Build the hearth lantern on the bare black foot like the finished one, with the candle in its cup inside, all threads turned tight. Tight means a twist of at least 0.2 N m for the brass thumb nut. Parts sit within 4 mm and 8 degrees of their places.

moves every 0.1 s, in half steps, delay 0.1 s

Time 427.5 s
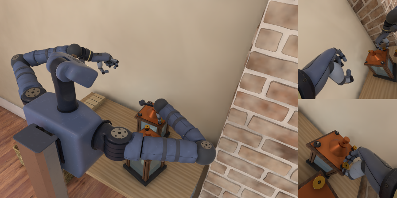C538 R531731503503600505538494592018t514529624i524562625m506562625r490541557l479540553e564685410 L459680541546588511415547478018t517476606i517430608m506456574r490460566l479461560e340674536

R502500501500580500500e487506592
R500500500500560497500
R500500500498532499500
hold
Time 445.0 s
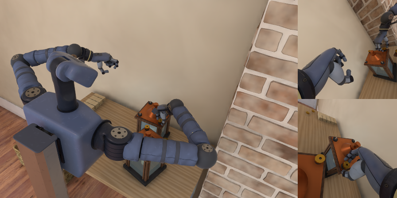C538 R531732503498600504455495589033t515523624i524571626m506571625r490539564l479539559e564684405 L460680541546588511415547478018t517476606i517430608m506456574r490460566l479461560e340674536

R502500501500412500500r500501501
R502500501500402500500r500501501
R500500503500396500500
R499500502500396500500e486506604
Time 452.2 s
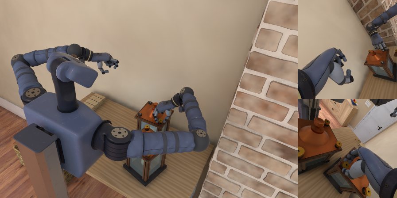C538 R531733503496600500403496522019t515530624i524564625m506564625r490540566l478539559e562688426 L459681541546588511415547478018t517476606i517430608m506456574r490460566l479461560e340674536

R501498496502604501500t505533485i497482493m499484492r500500497
R500498497502594501500t505531487i497482494m500484493r500500497l501500497
R498498499502584501500t505527489i497483494m501486494
R497498500500580500500t504522492i498486496m501488495r500500497
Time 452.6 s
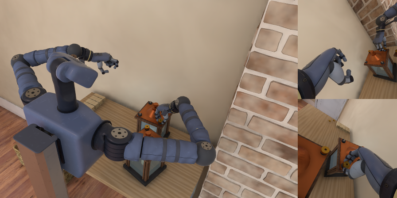C538 R531733503497600503442495582016t514532623i524564625m505563625r490540562l479539556e564685407 L459680541546588511415547478018t517476606i517430608m506456574r490460566l479461560e340674536

R497498498500578500500t504518493i498488496m501491496r500500497l500500498
R497498498500576500500t503515495i498490497m500492497l500500498
R496500499500578500500t503511497i498492498m500494498r500501497l500501498
R496498499501582498500t503510498m500494498
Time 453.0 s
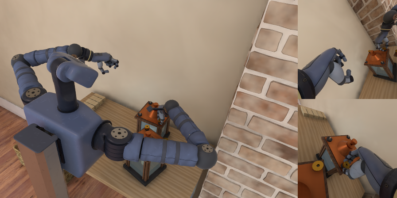C538 R531733503499600504497496600018t514531623i524563626m506563625r490540559l479539553e564684402 L460680541546588511415547478018t517476606i517430608m506456574r490460566l479461560e340674536

R496498499501588498500t504511497m500493497l500501499
R497500500498596499500r500501499l500501499
R496500502498598499500e494510605
R496498502498584499500
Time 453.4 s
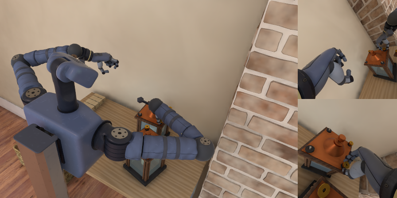C538 R531733503503600504567495574018t514530624i524563626m506563625r490541557l478541552e563686419 L460680541546588511415547478018t517476606i517430608m506456574r490460566l479461560e340674536

R497498500498562499500t504513496i498491497r499501499l500501499
R497498500498532499500
R497498500498510499500t504515496m500492497r499502499
Rt504516495i499491497
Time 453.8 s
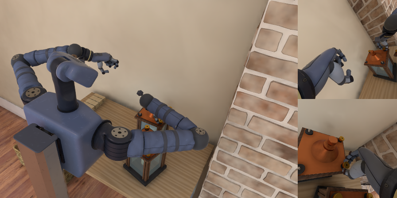C538 R531733503504600503585495552018t514530624i524563626m506563625r490542556l478542551e562688428 L460681541546588511415547478018t517476606i517430608m506456574r490460566l479461560e340674536

R498498499498500499500i499490497
Rt503511497i499493498m500495498
R497498500t500502500i499499500m500499500r500499500
R497498500500490500500t500499500i499501500m500501500
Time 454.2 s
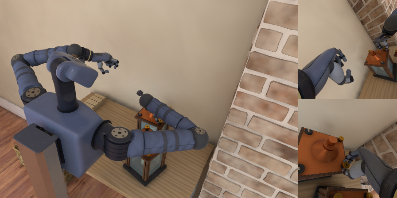C538 R531733503504600503585495552019t514530624i524563626m506564625r490543556l478542551e562688429 L460680541546588511415547478018t517476606i517430608m506456574r490460566l479461560e340674536

R498498499500468500500t500497500i499503500m500502500
R498500499500444500500t500497500i500503500m500503500e512486437
R501500498500420500500t500495500i500507500m500505500r500500501l500500501
R502500497500404500500i500505500m500505500r500499504l500498504
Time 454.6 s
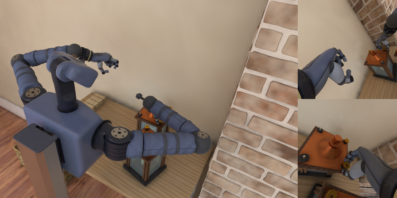C538 R530733503503600504559495581027t514526624i524568626m506567626r490542556l478542551e564686416 L459681541546588511415547478018t517476606i517430608m506456574r490460566l479461560e340674536

R502500497500406500500t501497500r500499503l501497504
R502500497502414501500r500499506l500499504e498484439
R503500500500420503500r500499505l501500502
R503498502500424500500r500500504l501500502
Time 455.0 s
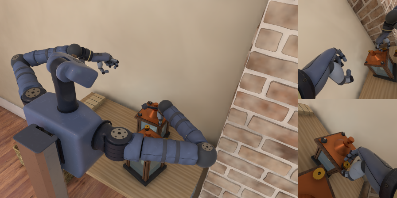C538 R531733502500600504496496600033t515523624i524571626m506571626r490540562l478540556e564683403 L460680541546588511415547478018t517476606i517430608m506456574r490460566l479461560e340674536

R503500502500424500500r500500502l501500502
R504500501502424501500r500500502
R503500500502422501500r500500502l500500502
R502500501500416500500
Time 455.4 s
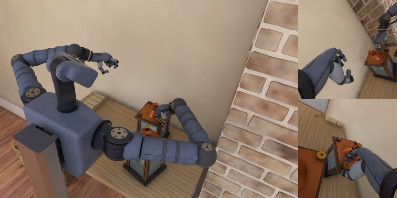C538 R531732503498600504449495586033t515523624i524571626m506571626r490540565l479540557e564684404 L460680541546588511415547478018t517476606i517430608m506456574r490460566l479461560e340674536

R500500503500406500500
R499500502500398500500l500500501
R498500503500394500500
R499500502500400500500e483504597
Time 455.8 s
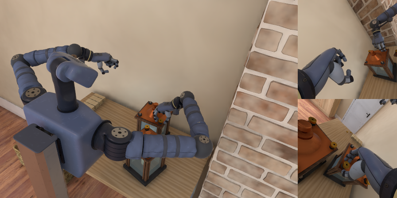C538 R531732503495600502405495532033t515523624i524571626m506571626r490540566l478540559e563687417 L460680541546588511415547478018t517476606i517430608m506456574r490460566l479461560e340674536

R499500502498418499500
R500498500498442499500
R500500500498470499500
R501500498
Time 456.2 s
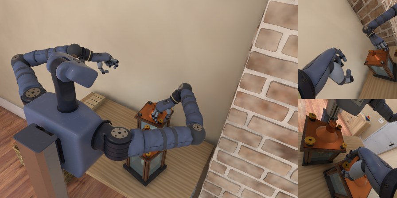C538 R531732503494600499403494478033t515523624i524571626m506571626r490540566l478540559e560688435 L459680541546588511415547478018t517476606i517430608m506456574r490460566l479461560e340674536

hold
hold
R500500500501502498500t500504501i500494500m500495500
hold
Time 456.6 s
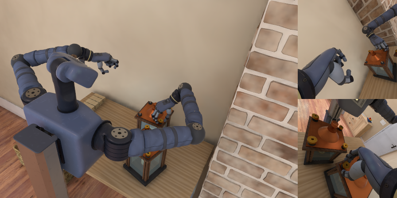C538 R531732503495600498403495477033t515523624i524571626m506571626r490540566l478540559e559688436 L460680541546588511415547478018t517476606i517430608m506456574r490460566l479461560e340674536

R500500500500502500500t500504500i500493500m500495500
R500500500500508500500t500506500m500495500
R500500500500526500500t501511497i499494498m500495498r500500499
R501500498500548500500t502521493i498489496m500491496r500500497l501500498
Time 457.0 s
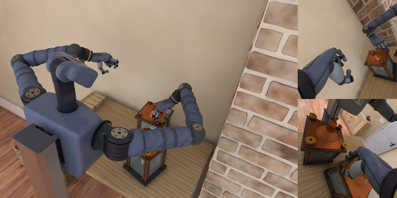C538 R531732503495600499402495483021t515528625i524565626m506564626r490540566l478540559e560688435 L459680541546588511415547478018t517476606i517430608m506456574r490460566l479461560e340674536

R501500496500576500500t502523492i498488496m500491496e519496424
R500500497502596501500t502515495i499491497m500494497r500500497l501501497
R498498496502602501500t503517494i498489497m500493497r500500497
R498498496502602501500t503519493i498489496m500492496l501500498e507482410
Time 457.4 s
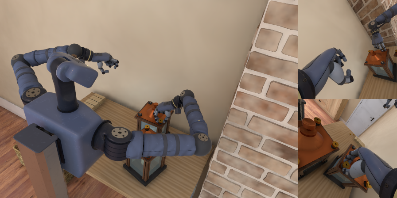C538 R531733503496600502413496550018t514531624i524564625m506564625r490540562l479540556e564687415 L460680541546588511415547478018t517476606i517430608m506456574r490460566l479461560e340674536

R498500499502594501500t504521493i498488496m500491496r500500497l500500498
R497498498502584501500l500500498
R497498498500580500500t504520494r500501497l500500498
R497500498500576500500t505521492r500501497l500501498
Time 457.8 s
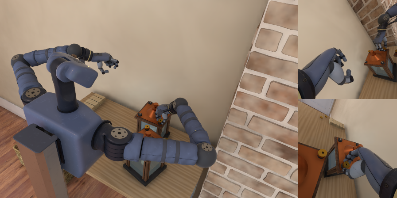C538 R531733503497600504456495589018t514531624i524564625m507564624r490540559l479540554e564684404 L460680541546588511415547478018t517476606i517430608m506456574r490460566l479461560e340674536

R496500499500574500500i498488496m499491496l500501498
R496500499500578500500r500501498l500501498
R496500499498584499500t505520493
R496498502498588499500t505522492i498487495m500490496r500501499
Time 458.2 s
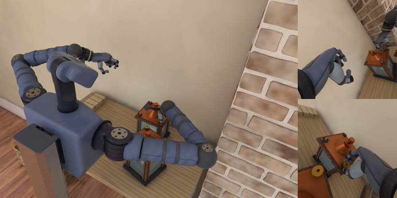C538 R531733503500600505512495599017t514531623i524564625m506564624r490542557l478541552e564684403 L460680541546588511415547478018t517476606i517430608m506456574r490460566l479461560e340674536

R496498502500596500500
R496498502501598498500
R496498502500584497500e488508600
R498498503497562498500
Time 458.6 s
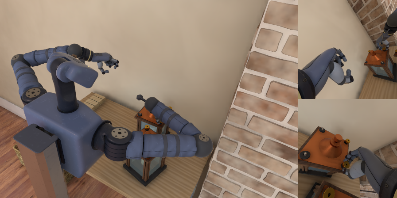C538 R531733503503600505573495569017t514531623i525564625m506563624r490542556l478542551e563687418 L460680541546588511415547478018t517476606i517430608m506456574r490460566l479461560e340674536

R499498502497534498500
hold
hold
Rt505520493i497488497m499491497r499501500
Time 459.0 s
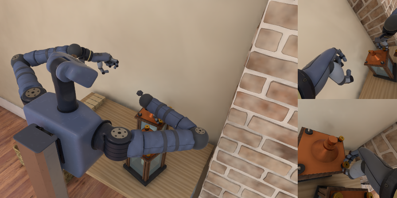C538 R531733503504600503585495552017t514531624i525564625m506563624r490542556l478542551e562687429 L460680541546588511415547478018t517476606i517430608m506456574r490460566l479461560e340674536

R499498502500494500500t502509498i499495499m500496499r500501500
R499498502500474500500t499500500i501500500m500501500r500499500
R500498500500448500500t499498500i501501500m501502500r500499500
R500500500500422500500t500498500i500503500m500503500e513490412
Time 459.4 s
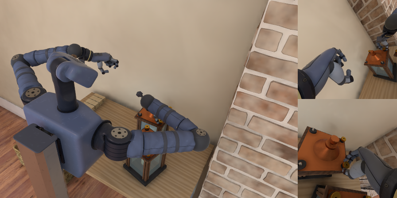C538 R531733503504600503578495563020t514529624i525565625m506564625r490542556l478542551e562687426 L460680541546588511415547478018t517476606i517430608m506456574r490460566l479461560e340674536

R501500498500406500500t500497500i500504500m500504500
R501500496500406500500t500495500i499504500m500505500r500500502l500499502
R502500497500412500500i499503500r500499506l501497503e500484433
R503500500502418501500t501497500i499502500l501498505
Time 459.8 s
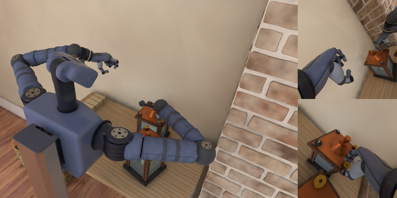C538 R530733503502600504522496597029t514525624i525569625m506569625r490542557l478541552e564685408 L460680541546588511415547478018t517476606i517430608m506456574r490460566l479461560e340674536

R504500501502422501500r500499503l500499503
R504502501499426502500r500500502l500500502
R502500501502426501500r500500502l500500502
R502498501502424501500
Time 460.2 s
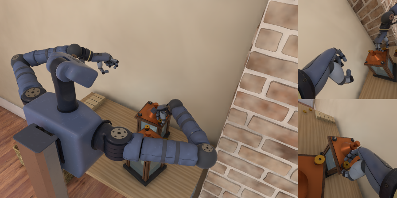C538 R531733503498600504458495591032t515523624i524570625m506571625r490541563l478539556e564684403 L460680541546588511415547478018t517476606i517430608m506456574r490460566l479461560e340674536

R502500501500420500500r500500502
R500500503500410500500r500500502l501500502
R499502502500400500500r500500502
R499500502500396500500
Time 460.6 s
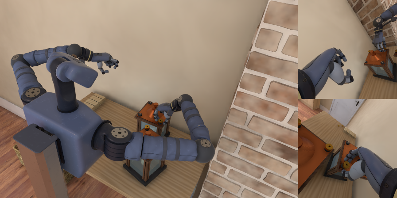C538 R531733503496600503416495554032t515523624i524570625m506571625r490541565l479539558e564686411 L460680541546588511415547478018t517476606i517430608m506456574r490460566l479461560e340674536

R499500502500398500500l500500501e485502598
R500498503498412499500
R500498500500432497500
R500500500500462497500
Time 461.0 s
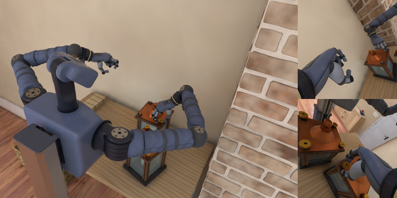C538 R531732503494600499401494488032t515523624i524570625m506571625r490541566l479539560e561688431 L460680541546588511415547478018t517476606i517430608m506456574r490460566l479461560e340674536

hold
hold
hold
R500500500500502500500t500503500i500496500m500497500
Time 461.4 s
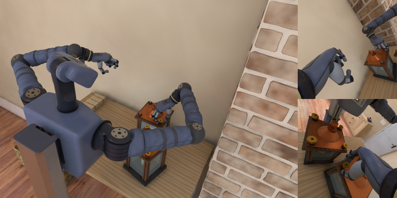C538 R531732503495600499403495477032t515523624i524570625m506571625r490541566l479539560e559688436 L460680541546588511415547478018t517476606i517430608m506456574r490460566l479461560e340674536

Rt500504500i500495500m500496500
R498500499500502500500i500495500m500496500
R500500497500506500500t500503500i500495500m500496500
R501500498500526500500t500503500m500496500
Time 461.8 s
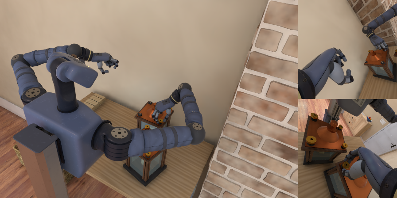C538 R531732503495600499402495479024t515527624i524566625m506567625r490541566l479539560e560688436 L459680541546588511415547478018t517476606i517430608m506456574r490460566l479461560e340674536

R501500498500550500500i500499500m500496501
R501500498500576500500t500500501m500501500e519492424
R501500498502594501500t502514496i498491497m500494497r500500499l500500499
R501500496502602501500t504528489i497483494m499487493r500500497l501500497
